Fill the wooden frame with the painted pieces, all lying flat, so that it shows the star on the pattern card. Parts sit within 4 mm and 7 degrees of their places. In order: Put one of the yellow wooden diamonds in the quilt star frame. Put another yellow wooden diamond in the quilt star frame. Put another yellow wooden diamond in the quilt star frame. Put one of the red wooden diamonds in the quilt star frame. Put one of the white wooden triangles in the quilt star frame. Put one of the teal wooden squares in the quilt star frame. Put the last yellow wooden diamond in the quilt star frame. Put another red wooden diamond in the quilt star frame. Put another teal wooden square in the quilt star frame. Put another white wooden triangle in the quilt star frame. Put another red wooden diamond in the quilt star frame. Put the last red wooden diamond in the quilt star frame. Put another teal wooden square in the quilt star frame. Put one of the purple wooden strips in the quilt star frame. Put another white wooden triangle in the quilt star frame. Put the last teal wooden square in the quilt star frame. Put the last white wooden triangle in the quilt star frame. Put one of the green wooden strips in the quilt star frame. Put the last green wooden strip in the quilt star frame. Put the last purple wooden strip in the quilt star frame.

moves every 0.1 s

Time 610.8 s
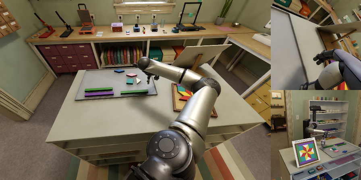C547 R525618386500600500580500560060t512503604i520576606m505575605r491534555e563571320 E450547

R425500528500456500500
R426502527500456501500
R431504525501459501500
R438506523501463501500e469516515
R452509518501471500500
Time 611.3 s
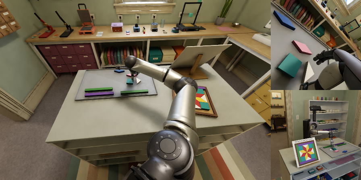C547 R492620398500600500524500597060t512503604i520576606m505575605r491534555e549578329 E450547

R466512513501480500500
R481509507501489500500
hold
hold
R501500499500500501500
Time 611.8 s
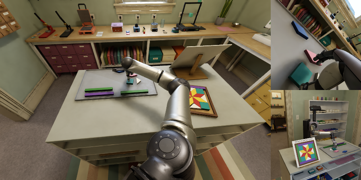C547 R485623401500600500510500599060t512503604i520576606m505575605r491534555e544581331 E450547

hold
hold
R500505499
R500512498
R500519498
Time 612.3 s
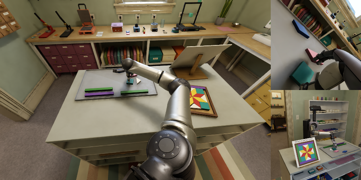C547 R486626401500600500511500599060t512503604i520576606m505575605r491534555e544581331 E450547

R501521498t501503500i500497500m500498500
R500518499t501506500i500499500
R500513499t500505500i500498500m500497500
R499507499t500506500i500496500m500495500
R500503499t500505500m500495500
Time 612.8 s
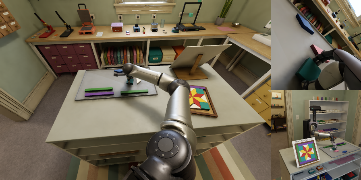C547 R486632400500600500511500599050t513509604i520572605m505571605r491534555e544582331 E450547

Rt500505500i500496500m500495500
Rt500499500i500496500m500498500
Rt500499500i500495500m501500500
Rt500501500i500501500m500499500
Rt500508500i500499500m500497500
Rt501514499i500497500m500494499r500500498
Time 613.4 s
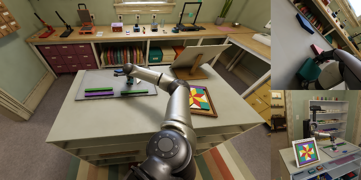C547 R486632400500600500511500599047t513510604i520570606m505569606r491534555e544582331 E450547

Rt501516498i500493499m500493498
R500497499t501514498m500492498r500500497
R500487499t501514498i499492499m500491498
R502476497500502500500r500500498
R517472488500510500500r500500498
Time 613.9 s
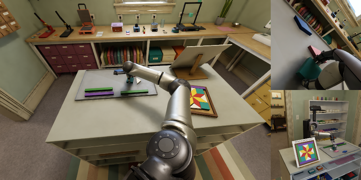C547 R486628400500600500512500599045t513511604i520569605m506568605r491534552e545582330 E450547

R535474477500519500500r500500498
R553482466500529500500
R564489459500535500500r500501498
R569495456499539500500
R570498455499540499500e536474471
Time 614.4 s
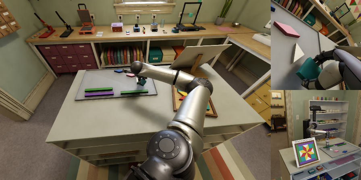C547 R510622386499600500554500584045t513511604i520569605m506568605r491535549e559573323 E450547

R570499455499540499500t500515498r500501498e533473470
R571499455499540499500
R571498455500540500500
R571499454499540500500
R571500454499540500500
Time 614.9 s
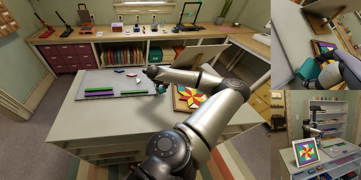C547 R541621367499600501592500539045t513511605i520569605m506568605r491535547e573562309 E450547

R570501455499539499500e521479460
R566501458499537499500e517481462
R560502462499534499500e513486467
R547504469499528500500e510491473
R535505477500521500500e506494481
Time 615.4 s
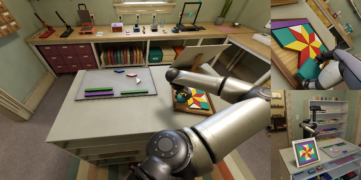C547 R567623351499600500600501490045t513511605i520568605m506568605r491535547e581555293 E450547

R519504486500512500500
hold
R501500498
hold
hold
R499502501
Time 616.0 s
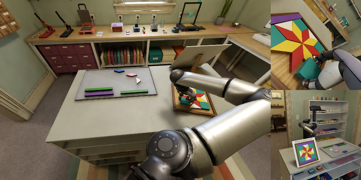C547 R571624349500600500599500483045t513511605i520569605m506568605r491535547e581554290 E450547

R499506501
R499510501
R499511501
hold
R500503501
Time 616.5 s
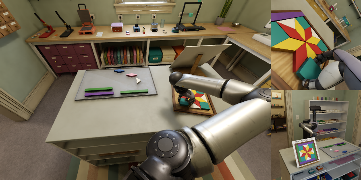C547 R571628349500600500599500483045t513511605i520569605m506568605r491535547e581555291 E450547

R501500501
Rt501511499i500495500m500494499r500501500
Rt500504500i500498500m500498500r500501500
R500499500t500499500i500501500m500501500r500499500
Rt500498500i500502500m500502500r500499500
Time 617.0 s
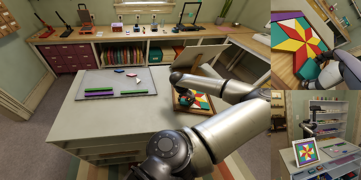C547 R572628349500600500599500483047t513510605i520569605m506570605r491535547e581555292 E450547

Rt500498500i500502500m500502500
hold
Rt500499500
Rr500499504
Rr500499506
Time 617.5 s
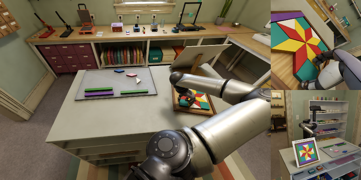C547 R572628349500600500599500483050t513508605i520571605m506571605r491535548e581555292 E450547

Rr500499506
Rr500500505
hold
Rt500496500i500503500m500503500
R499497499
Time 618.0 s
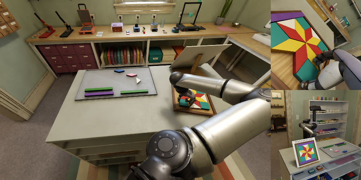C547 R572628349500600500599500483053t513507605i520572605m506572605r491534555e581555292 E450547

R498493500
R493486505500499500500
R486481513500497500500
R474480526500495499500
R463482538500494499500t500504500i500496500m500496500
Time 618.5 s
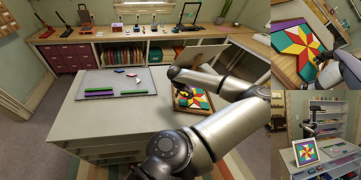C547 R568622354500600500599500486057t512505605i520574605m506574605r491534555e580556294 E450547

R452487548500493499500i500495500m500495500
R444491553500492500500t500504500i500495500m500495500
R439495554500492500500t500504500i500496500m500496500
R439498550500492500500t500504500
R452500536i500498500m500498500
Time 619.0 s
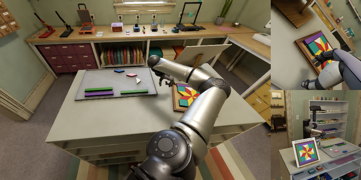C547 R543618377500600499600500498044t513511605i520567605m506567605r491534555e567568316 E450547

R469500522500496500500
R482499512
R487499508
R487501508501499500500
R486500509501498500500
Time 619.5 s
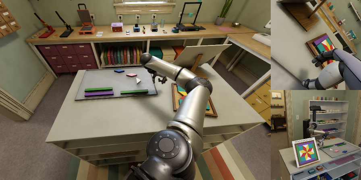C547 R534619383500600499600500501042t513512605i520567605m506567605r491534555e559573324 E450547

R486499509
R486498508e488503509
R486498508500499500500
R484499509500498500500
R469500519500497500500e469506517
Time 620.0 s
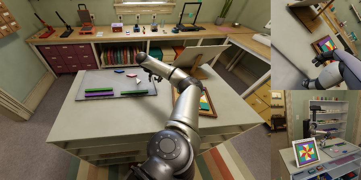C547 R528619387500600499600500503042t513512605i520567605m506567605r491534555e553576327 E450547

R451501529501496500500
R439503535501495500500
R439506534501495499500e429497520
R451509526e437495513
R465509518501498500500
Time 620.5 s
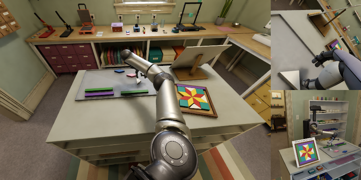C547 R506622400500600499600500509042t513512605i520566605m506567605r491534555e528577335 E450547

R480508510
R491505504501499500500
hold
hold
hold
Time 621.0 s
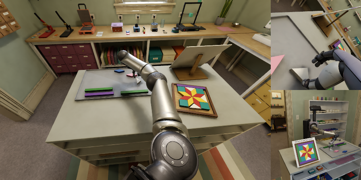C547 R502624402500600500599500510042t513512605i520566605m506567605r491534555e520577336 E450547

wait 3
R501498498
hold
hold
R500499499
hold
R499500499
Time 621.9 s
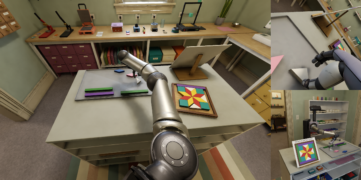C547 R502623402500600500599500510042t513512605i520566605m506567605r491534555e520577336 E450547

R499505499
R499511499
R500517499
R500520499t500502500i500497500m500497500
R500518499t500503500i500498500m500498500
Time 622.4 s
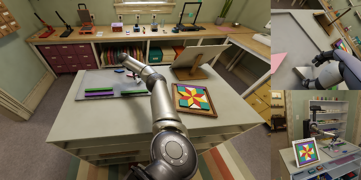C547 R502629402500600500599500510042t513512605i520566605m506566605r491534555e519579336 E450547

R500514498t500502500i500498500m500497500
R500507498t500505500i500495500m500495500
Rt500505500m500495500
Rt500505500i500495500m500495500
R500499499t500505500i500495500m500495500
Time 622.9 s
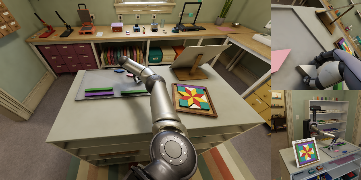C547 R502632402500600500599500510029t513518605i520560605m506560605r491534555e519580336 E450547

Rt500505500i500495500m500495500
Rt500500499i500495500m500499500
Rt500505499i500499500m500498499
Rt501510498i499497499m500496498r500500498
Rt501510498i499498499
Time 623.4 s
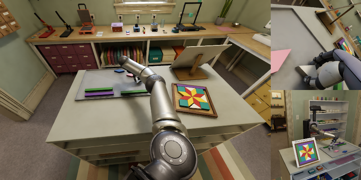C547 R502632402500600500599500510026t513519605i520557606m505557605r491534555e519580336 E450547

R500498499i499496499r500500498
R500489499m500496499r500500498
R502479498m500495499r500500498
R513473491500501500500r500500498
R529473482500503500500r500500498
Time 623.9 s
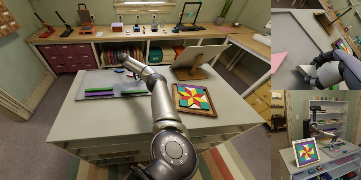C547 R503627402500600500600500510025t513520604i520557606m505557606r491534551e521578336 E450547

R547480473500505501500t500509499r500500498
R560487466500507501500t500509498i499495499r500501498
R566493462499508500500r500501498
R568496460499508500500
R568498460499508500500
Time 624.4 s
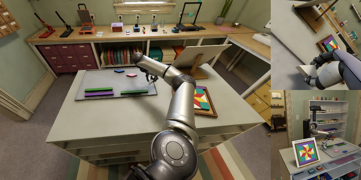C547 R527622389500600500600500501025t513520604i520557606m505557606r491535549e550575329 E450547

R568499460500508500500r500501498
R568500460499508500500
R567500460499508500500e546493455
R563501463499508500500e538491458
R556502467500507499500
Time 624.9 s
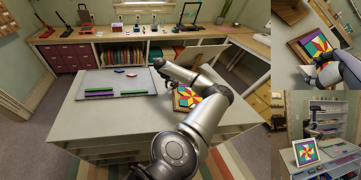C547 R556622372499600500599501489025t513520604i520557606m505557606r491536547e572572311 E450547

R545503474500505499500
R533504480500504500500
R519503488
R508502494
hold
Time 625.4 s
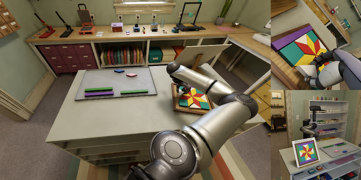C547 R570624365499600500599501483025t513520604i520557606m505557606r491536547e579570301 E450547

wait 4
R498499500
R498499501
hold
R499499500
hold
hold
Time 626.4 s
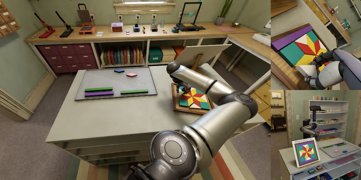C547 R570624365499600500599501483025t513520604i520557606m505557606r491536547e579570301 E450547

R500503499
R500507500500501500500
R500510500
R500510500
R501507499
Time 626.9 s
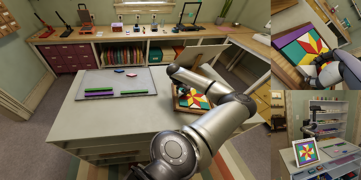C547 R570627365499600500598501482025t513520604i520557606m505557606r491536547e579571301 E450547

R502503499
R503500499
R503499499t501507499i500497499m500496499
Rt500502500i500499500m500499500
Rt500499500i500501500m500501500
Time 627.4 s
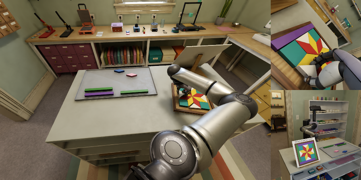C547 R572628365499600500598501482026t513519605i520558606m505557606r491536547e579571301 E450547

Rt500498500i500502500m500502500
Rt500497500i500504500m500504500
hold
Ri500503500m500503500
Rt500500499r500499504
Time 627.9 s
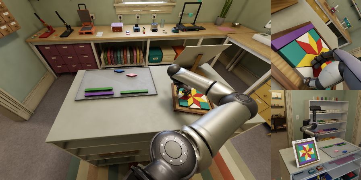C547 R572628365499600500598501482033t512516605i520562606m505562606r491536547e579571301 E450547

Rt500501500r500498505
Rr500498506
Rr500499505
hold
Rr500500502
hold
